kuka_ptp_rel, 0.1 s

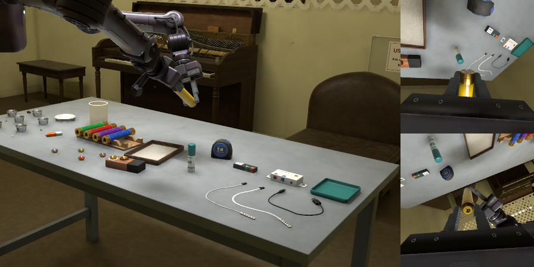R joints 82 52 -110 110 -6 -12 -77, 556 -32 295, 55 66 -51, -60 74 31, 29. L joints 64 19 -56 46 -75 -4 162, 638 71 221, 8 -54 -84, 84 -42 35, 29. Torso joints 884. Camera 204 -1439 578, 28 91 -29, 96 -29 3

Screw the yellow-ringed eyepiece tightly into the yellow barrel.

R: PTP_REL {A1 2.86, A2 -0.72, A3 -3.48, A4 0.18, A5 1.61, A6 -0.01, A7 -10.50}
L: PTP_REL {A1 0.04, A2 0.03, A3 0.03, A4 0.09, A5 -0.07, A6 -0.01, A7 0.07}
L: GRIP(0.4)
